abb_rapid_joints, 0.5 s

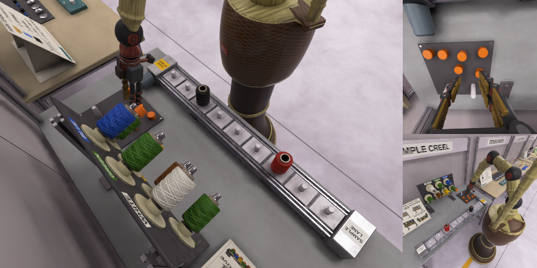R joints -7 31 37 88 3 7 -13, 653 84 116, 28 4 -96, -30 95 -5, 48. Torso joints 438. Base. Camera 617 723 820, -19 -47 -86, -91 41 -2
MoveAbsJ [-7.4,31.3,36.7,88.2,3.1,6.9,-13.4], vmax, fine, tool0;
g_MoveTo 48.3;
Set_torso [437.7];
Set_base [0.0,0.0,0.0];

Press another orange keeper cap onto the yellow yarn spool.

MoveAbsJ [-3.6,48.0,27.6,71.4,0.5,32.7,-14.1], vmax, fine, tool0;
Set_base [0.1,0.0,0.0];
